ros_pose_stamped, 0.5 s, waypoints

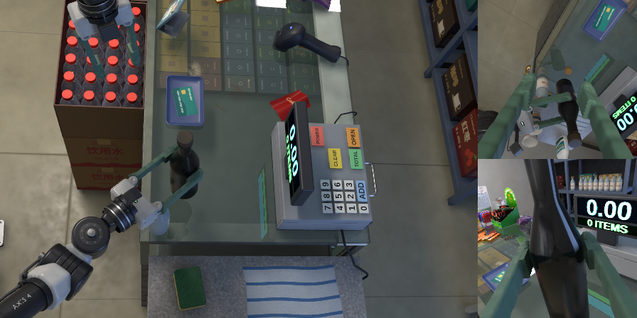R 738 -70 1164, 74 67 -6, 68 -73 6, 60. L 596 66 1340, 15 -7 -99, 92 38 11, 54. Camera 663 -552 2309, 15 39 -91, 99 -4 15
right_pose: {position: {x: 0.7382, y: -0.0702, z: 1.1642}, orientation: {x: -0.669, y: -0.286, z: -0.647, w: 0.228}}
right_gripper: {position: 0.0601}
left_pose: {position: {x: 0.5965, y: 0.0656, z: 1.3396}, orientation: {x: 0.558, y: 0.826, z: 0.015, w: 0.081}}
left_gripper: {position: 0.0540}

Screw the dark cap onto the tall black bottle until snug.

right_pose: {position: {x: 0.8471, y: -0.1079, z: 1.1608}, orientation: {x: -0.687, y: -0.272, z: -0.629, w: 0.241}}
right_gripper: {position: 0.0505}
left_pose: {position: {x: 0.5918, y: 0.0650, z: 1.3189}, orientation: {x: 0.133, y: 0.985, z: -0.038, w: 0.107}}
